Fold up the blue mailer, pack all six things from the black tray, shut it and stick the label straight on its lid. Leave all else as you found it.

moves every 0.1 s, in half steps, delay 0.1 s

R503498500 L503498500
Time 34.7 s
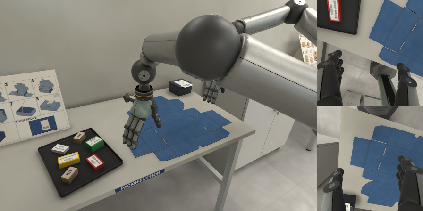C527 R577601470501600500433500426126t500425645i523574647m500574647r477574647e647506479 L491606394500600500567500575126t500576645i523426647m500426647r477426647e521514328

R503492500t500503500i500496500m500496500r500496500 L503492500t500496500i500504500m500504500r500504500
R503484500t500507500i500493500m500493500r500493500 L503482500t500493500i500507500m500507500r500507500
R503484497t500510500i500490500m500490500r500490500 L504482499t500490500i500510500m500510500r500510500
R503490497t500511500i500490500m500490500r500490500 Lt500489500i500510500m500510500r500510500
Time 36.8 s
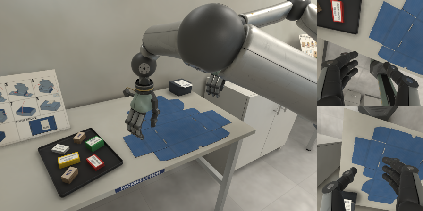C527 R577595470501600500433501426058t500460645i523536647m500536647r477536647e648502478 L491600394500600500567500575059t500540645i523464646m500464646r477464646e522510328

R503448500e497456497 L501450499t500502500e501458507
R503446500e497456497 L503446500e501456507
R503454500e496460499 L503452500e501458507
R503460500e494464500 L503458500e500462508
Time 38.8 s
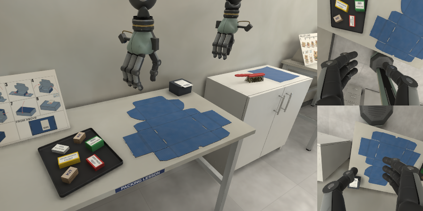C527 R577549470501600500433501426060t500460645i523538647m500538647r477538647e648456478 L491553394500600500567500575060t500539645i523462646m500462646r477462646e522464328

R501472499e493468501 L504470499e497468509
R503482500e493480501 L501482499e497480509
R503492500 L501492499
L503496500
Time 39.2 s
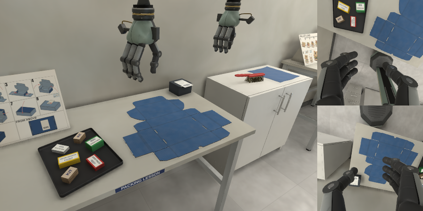C527 R577543470501600500433501426060t500460645i523538647m500538647r477538647e648449478 L491547394500600500567500574060t500539645i523462646m500462646r477462646e522457328

hold
hold
hold
B500501499
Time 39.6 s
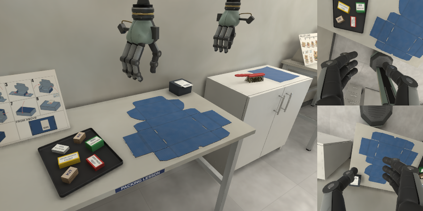C527 R577542470501600500433501426060t500460645i523538647m500538647r477538647e648449478 L491547394500600500567500575060t500539645i523462646m500462646r477462646e522457328

B503506494
B509517484
B515529472
B520540462
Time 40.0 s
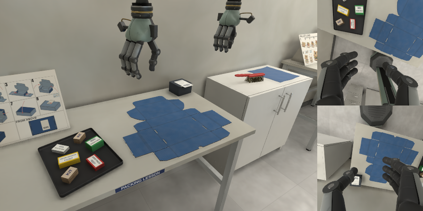C527 R577542472500600500429500429060t500460645i523538647m500538647r477538647e646449476 L488546400500600500570500571060t500539645i523462646m500462646r477462646e513457332

B524548455
B528553450
B529553448
B528552448
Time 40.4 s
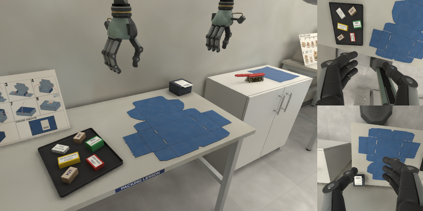C527 R569542473501600500420501440060t500460645i523538647m500538647r477538647e641449467 L470547415501600500580499560060t500539645i523462646m500462646r477462646e488457345

B525547453
B521541459
B516532468
B511523478
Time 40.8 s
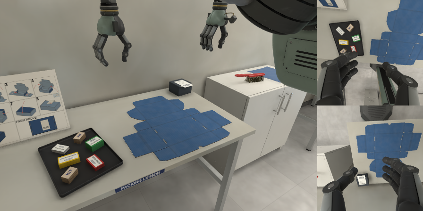C527 R566543476501600499413501451060t500460645i523538647m500538647r477538647e636449461 L460547432501600500587500549060t500539645i523462646m500462646r477462646e468457359

B505510491
hold
hold
hold
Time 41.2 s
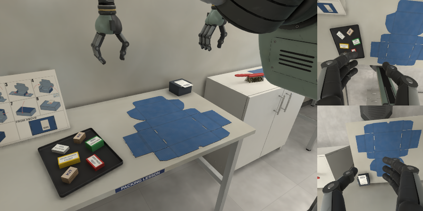C527 R566542476501600499412500453060t500460645i523538647m500538647r477538647e636449460 L460547433500600500588500548060t500539645i523462646m500462646r477462646e466457361

hold
hold
hold
hold
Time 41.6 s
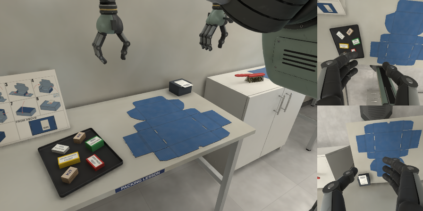C527 R565542476501600499412501453060t500460645i523538647m500538647r477538647e635449460 L459547434500600500588500548060t500539645i523462646m500462646r477462646e466457361

hold
hold
hold
L503500500
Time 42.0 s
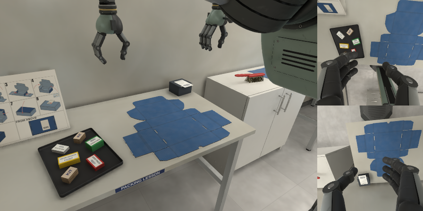C527 R566542476501600499412501452060t500460645i523538647m500538647r477538647e635449460 L459547433500600500588500548060t500539645i523462646m500462646r477462646e466457361

L506504503501498499500
L511510506
L517516508503496497500
L524522513504492496500
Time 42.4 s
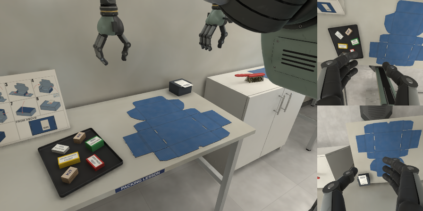C527 R565542476501600499412501453060t500460645i523538647m500538647r477538647e635449460 L461549435501600501587499549060t500539645i523462646m500462646r477462646e465458361

L530528515503490494500e494532517
L537536520504488493500e494538520
L541540524506486491500e494542520
L545542525507484490500e493544516
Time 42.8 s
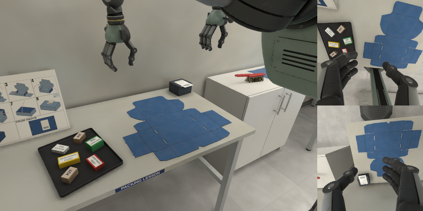C527 R565542476501600499412501452060t500460645i523538647m500538647r477538647e635449460 L469557440507600504582492557060t500539645i523462646m500462646r477462646e464466364

L551546528507480487500e493550516
L555548527508478486500e493556516
L561550529508474483500e493560513
L564550529507470482500e494564511
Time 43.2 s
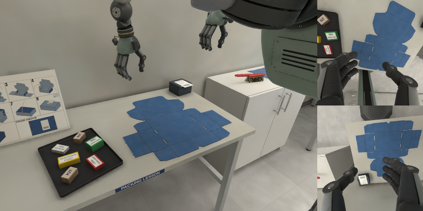C527 R565542476501600499412501452060t500460645i523538647m500538647r477538647e635448460 L481568447516598511569480570060t500539645i523462646m500462646r477462646e462477366

L564546529508468480500e494570506
L567546529508464477500e496572501
L565542528506460475500e499572501
L565536528506456472500e500578497
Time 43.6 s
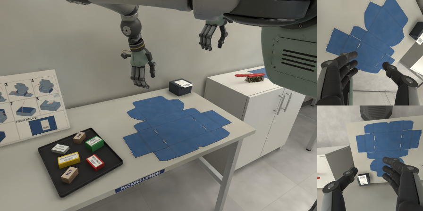C527 R566542476501600499412501452060t500460645i523538647m500538647r477538647e635449460 L495578454528594522543468584060t500539645i523462646m500462646r477462646e461492367

L564532529504452470500e503578491
L558530529503448469500e506576491
L551526531500444466500e508580486
L544520529498440462500e511580483
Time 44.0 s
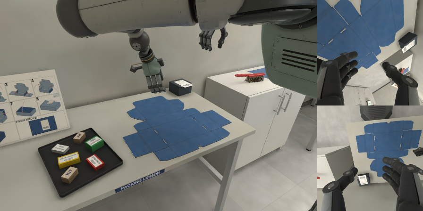C527 R566542476501600499412501453060t500460645i523538647m500538647r477538647e635449460 L508585461538585536498462592060t500539645i523462646m500462646r477462646e462510364

L536516527497438460500e514578477
L524514527496436459500e518578476
L513514524491434458500e521576473
L502516518490432456500e522572469
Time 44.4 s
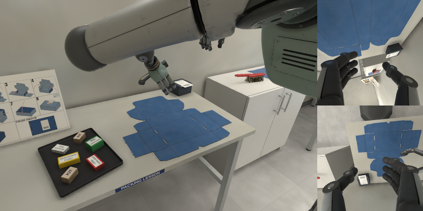C527 R566542476501600499412501452060t500460645i523538647m500538647r477538647e635449460 L513589468541575552444476579060t500539645i523462646m500462646r477462646e465526358

L492516514490432456500e524570465
L482518510488432455500e525566463
L472520506488430452500e529564462
L462522502487428451500e532560462
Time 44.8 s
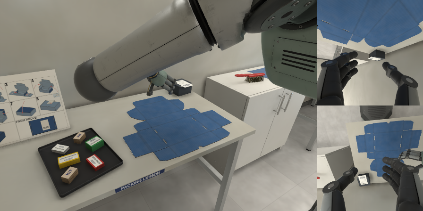C527 R566542476501600499412500453060t500460645i523538647m500538647r477538647e635449460 L510592471536568564411504546060t500539645i523462646m500462646r477462646e469537352

L456526496486430449500e537556463
L453528493486428449500e539554466
L450530488486430449500e541552467
L448534482486432449500e541548470
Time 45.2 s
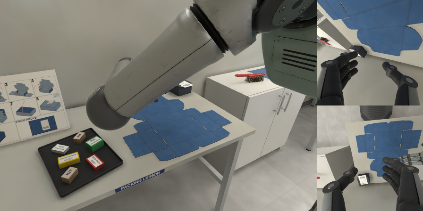C527 R565542476501600499412501453060t500460645i523538647m500538647r477538647e635449460 L499598470524564573410542492060t500539645i523462646m500462646r477462646e476550343

L450538476487436451500e541542473
L452538472488438455500e541536473
L456540468488442458500e538532476
L459540465490448462500e535528479
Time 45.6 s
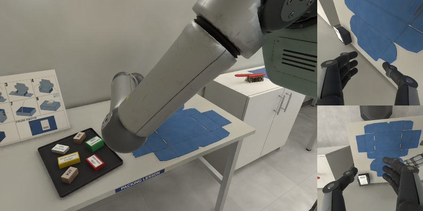C527 R565542476501600499412501452060t500460645i523538647m500538647r477538647e635449460 L486608464510566575451569446060t500539645i523462646m500462646r477462646e487561334

L463538463490454468500e531524480
L469534466493460473500e528520483
L473532468493466476500e525516486
L479524470494472480500
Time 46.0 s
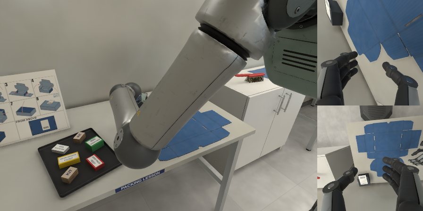C527 R565542476501600499412501452060t500460645i523538647m500538647r477538647e635449460 L479616457503569573483572433060t500539645i523462646m500462646r477462646e492565330

L484518476497478486500
L490514482497486492500
L496506490499492496500
L499500496
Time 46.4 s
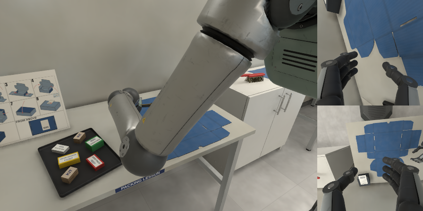C527 R565542476501600499412501453060t500460645i523538647m500538647r477538647e635449460 L475620452499571571500571429060t500539645i523462646m500462646r477462646e495567327

hold
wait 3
R499502496
R494506492497498503500
R489510489496498504500
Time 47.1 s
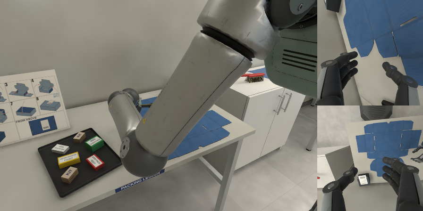C527 R565543476501600499412501453060t500460645i523538647m500538647r477538647e635449460 L475620452499570571501571430060t500539645i523462646m500462646r477462646e496567327

R483512486494498506500e494524511
R477516480493498507500e493534516
R474520478492498509500e494536517
R470522473490498510500e494540517
